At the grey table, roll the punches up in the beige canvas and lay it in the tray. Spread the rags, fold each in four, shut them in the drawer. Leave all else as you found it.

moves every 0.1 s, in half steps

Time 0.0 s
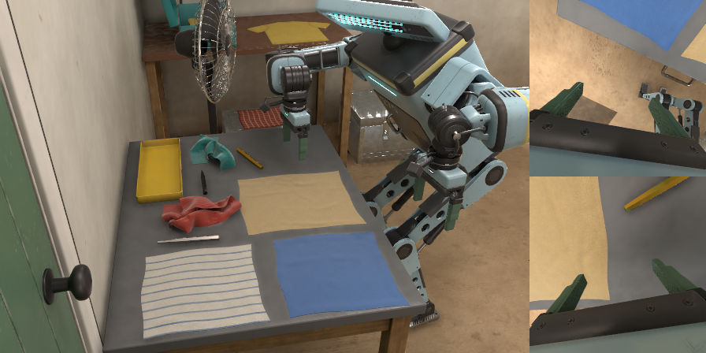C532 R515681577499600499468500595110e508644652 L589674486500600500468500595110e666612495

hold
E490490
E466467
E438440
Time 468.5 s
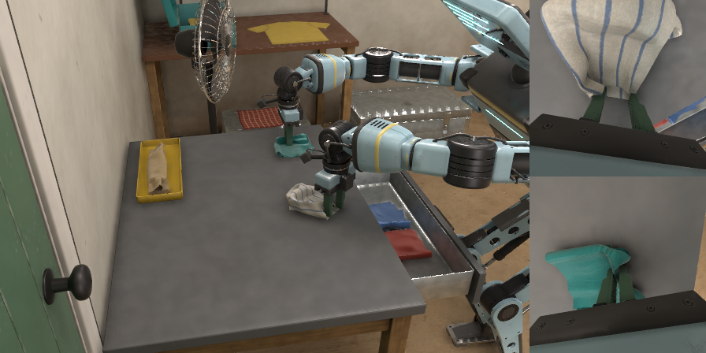C532 R513697618500600498484502599007e585643646 L540699524501600501570498571038e600636478

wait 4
L498508500
hold
L500510500
hold
L498512500
L498512500500500500493
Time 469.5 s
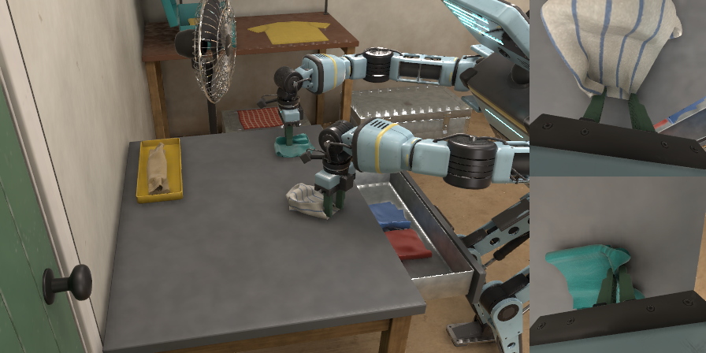C532 R513697618500600498484502599007e585643646 L540699524501600501570498571038e600636478

hold
L498510498498500500497
hold
L498512498500498500493
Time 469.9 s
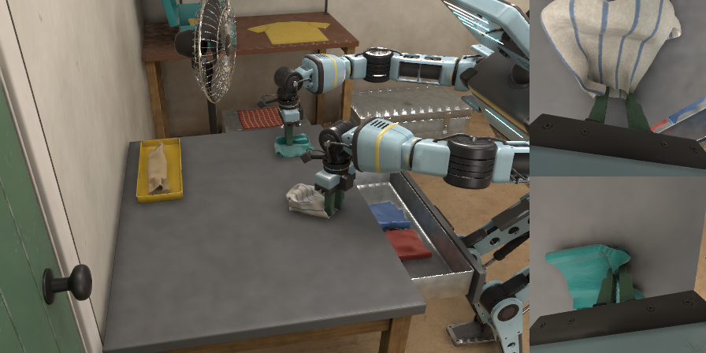C532 R513697618500600498484502599007e585643646 L540699525501600501570499571029e600636478

hold
L498512498498500498493
hold
L498512498498500500497
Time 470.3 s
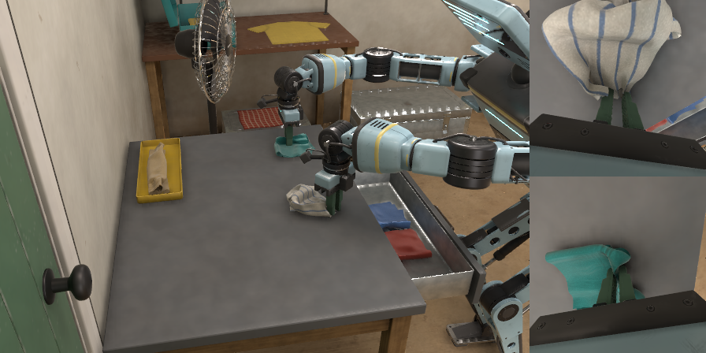C532 R513697618500600498484502599007e585643646 L540699525502600501570498571016e600636479

hold
L498512498500500500496
hold
L498512498498500500497
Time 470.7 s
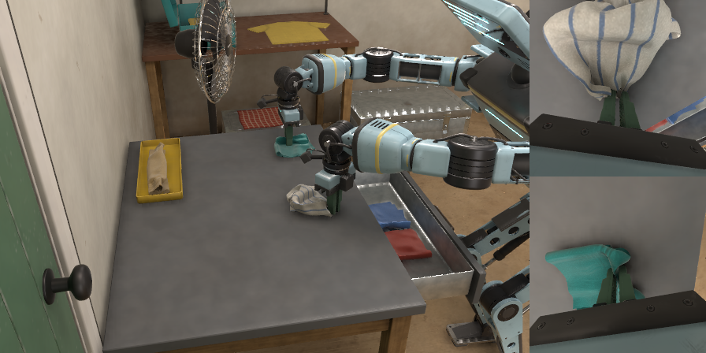C532 R513697618500600498484502599007e585643646 L540699525501600502570498571009e600636478

hold
L498512498498500498497
hold
hold
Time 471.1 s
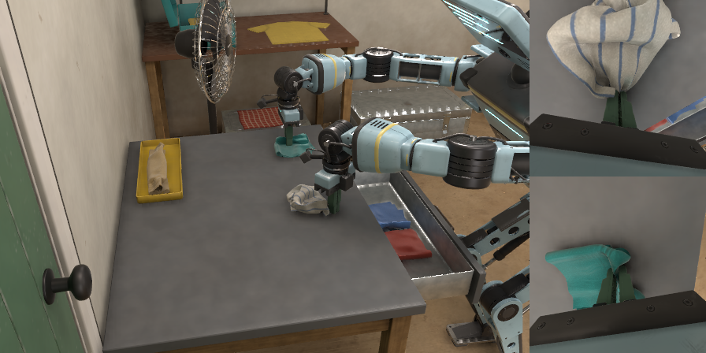C532 R513697618500600498484502599007e585643646 L540699525502600501570498571002e600636479

hold
hold
L498512498500500500504
hold
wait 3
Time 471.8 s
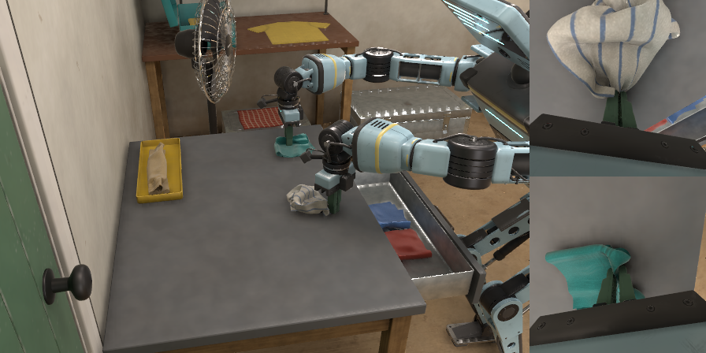C532 R513697618500600498484502599007e585643646 L540699525501600502570498571002e600636478

L498506498498512500500
L498510498498526500500
L498510498498532500500
L498510498500532498500
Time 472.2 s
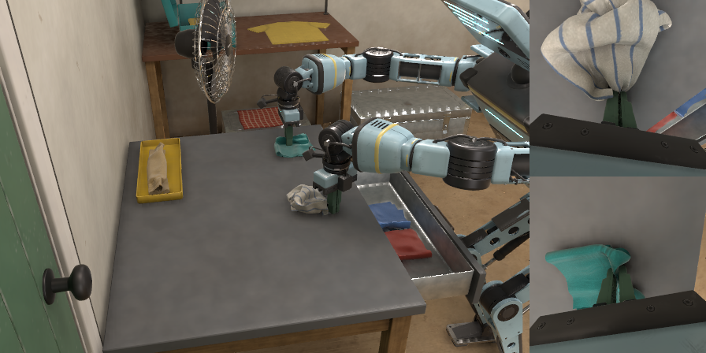C532 R513697618500600498484502599007e585643646 L540699525501600501582499557002e600636478

L500510498500534498500
L500510498498532500500
L500508500498532500500
L500508500498534498500
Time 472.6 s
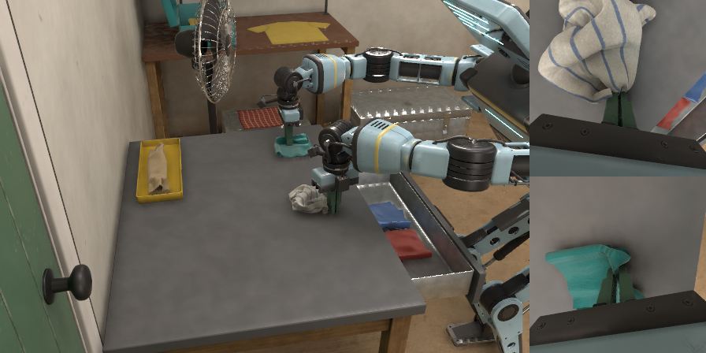C532 R513697618500600498484502599007e585643646 L540699524501600500594499535002e600637478

L500508500500534498500
L500506500500532500500e498498502
L500506498500532500500
L500504500500534498500
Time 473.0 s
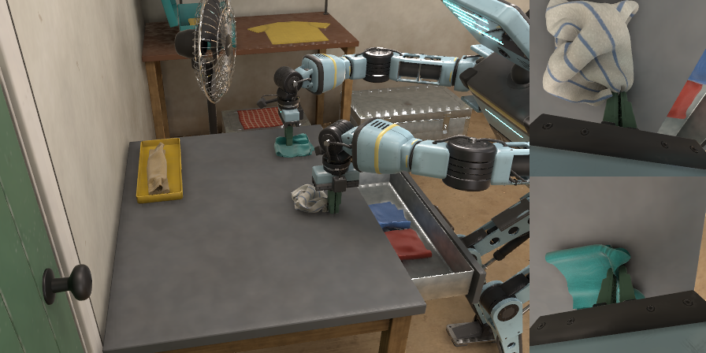C532 R513697618500600498484502599007e585643646 L540699524501600500599499512002e600637478

L500504500498534498500
L498502500498532500500
L500500500500532500500
L500500500500534500500
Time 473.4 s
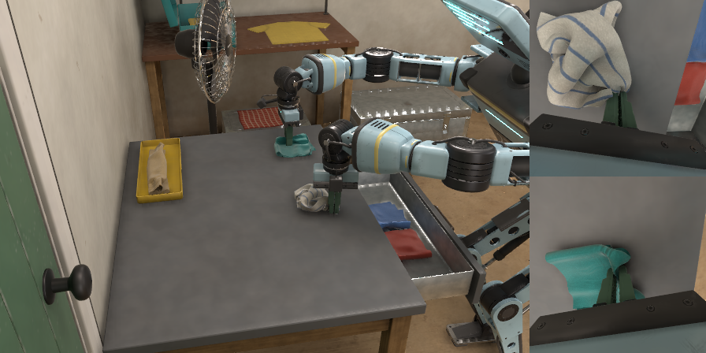C532 R513697618500600498484502599007e585643646 L540699524501600499600499490002e600637479

L498498498500534500500
L498496498500532500500e500492498
L501488492502530500500
L505476485504532501500
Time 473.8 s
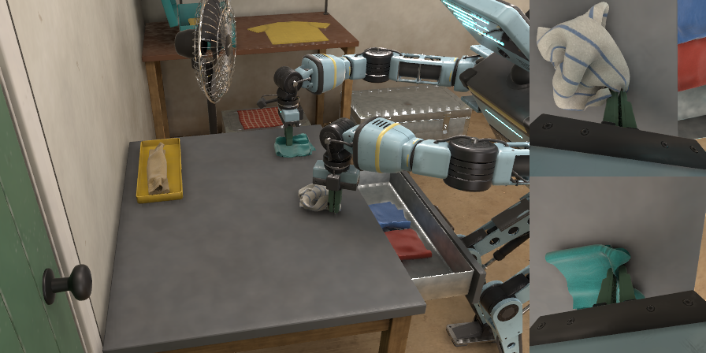C532 R513697618500600498484502599007e585643646 L540697523501600499594499466002e601636477

L510462475504532501500
L512456465504532501500
L510456463504532501500
L510460463504532501500
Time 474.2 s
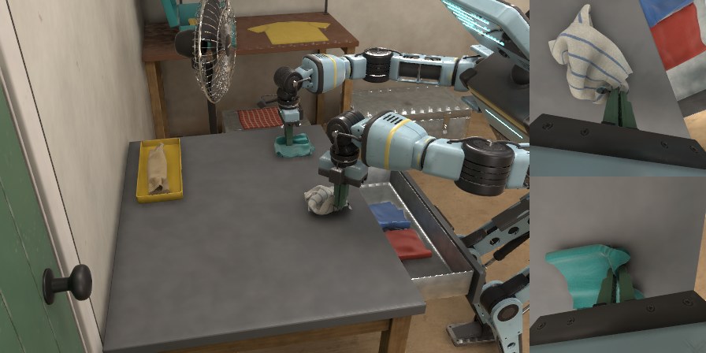C532 R513697618500600498484502599007e585643646 L543687516499600503581502441002e603632467

L508470465504532501500
L506478466504530503500e514486464
L503482468504530503500e513490468
L503482470504532503500e513494470
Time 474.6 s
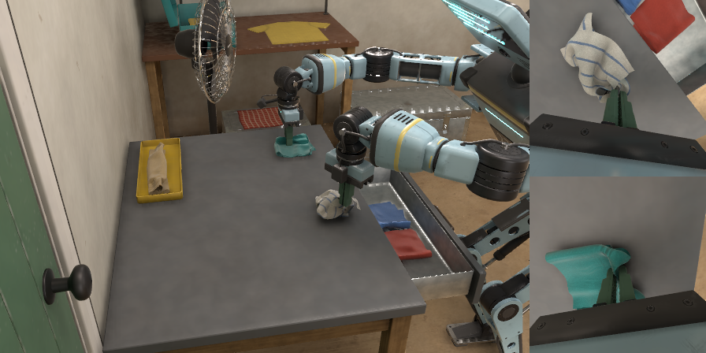C532 R513697618500600498484502599007e585643646 L544682508498600506565506424002e606629459

L505486470504532503500e513496470
L505486468504532503500
L503488470504532503500
L503492470504532503500
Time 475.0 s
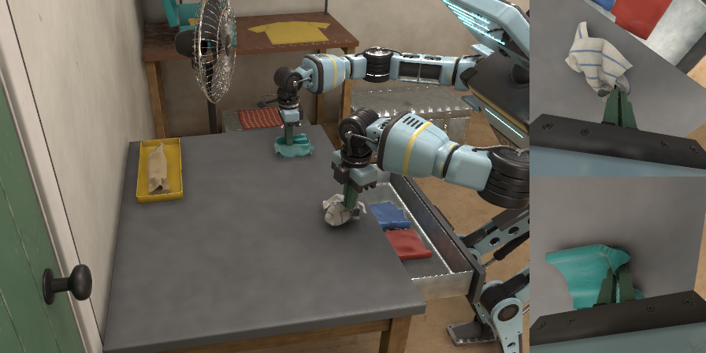C532 R513697618500600498484502599007e585643646 L545679501497600510544510411002e609629453

L503494468504530503500
L505496468504530503500
L505500470504530503500
L503502468503528505500
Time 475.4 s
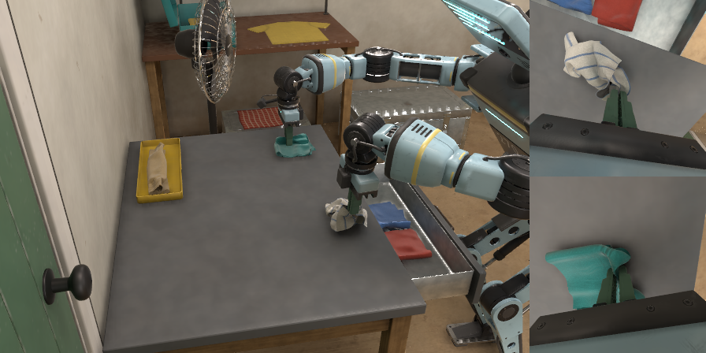C532 R513697618500600498484502599007e585643646 L546678495497599513522513403002e612630447

L503504468503526505500
L503506470503526505500e516504474
L501508470503526505500e514504478
L501508468503528505500e514508478
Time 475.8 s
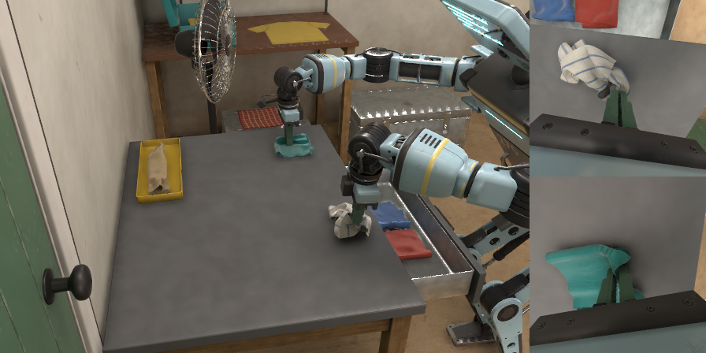C532 R513697618500600498484502599007e585643646 L547679488496599516501516401002e615632441

L501510468503526505500e513506480
L501514468501526504500e515508480
L499516469501526506500
L501520472501524504500
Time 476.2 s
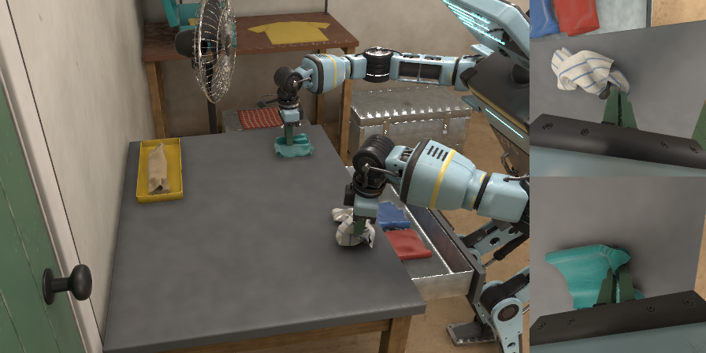C532 R513697618500600498484502599007e585643646 L548682480495598518481517403002e618634437

L501510482502516502500
hold
hold
hold
hold
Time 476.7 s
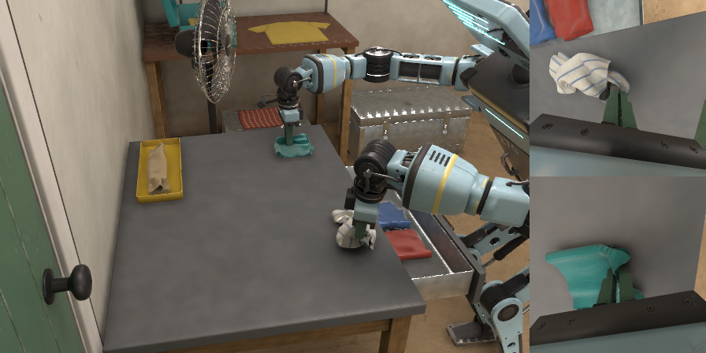C532 R513697618500600498484502599007e585643646 L548683479496598519476518405002e619635436

R500510500500512498500
R500510500502526498500
R500510500502532498500
R500510500502534498500
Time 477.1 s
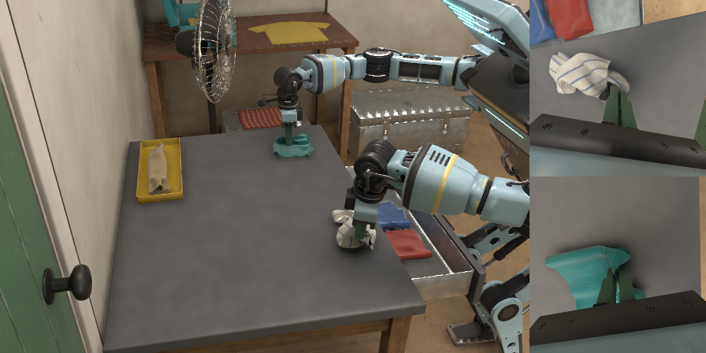C532 R513697618500600498502502600007e585643645 L548683479496598519476518404002e619635436

R500510500502534498500
R502510502502532498500
R502510502502532500500
R500510502502534500500
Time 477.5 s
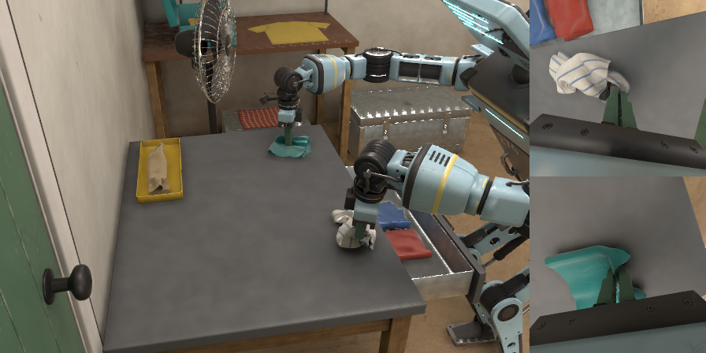C532 R513697617500600499526501596006e585643645 L548683479496598519476518404002e619635436

R500510502500534498500
R500510502500534498500 L498502500
R500508502502534498500
R502508502502532498500
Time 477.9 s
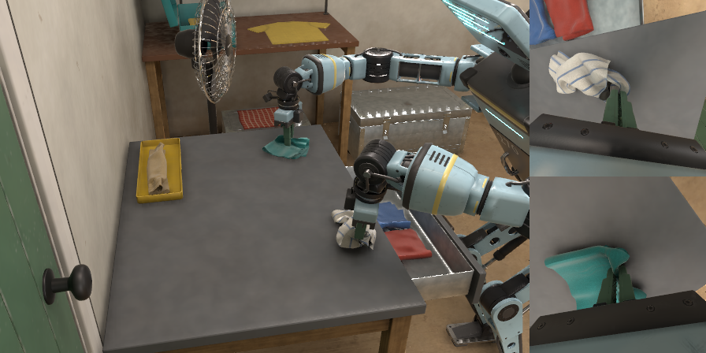C532 R513697617501600498549501587006e585643645 L548683479496598519476518404002e619635436

R502508502502532498500
R500508502502534498500
R500508502502534498500
R500506502502532498500
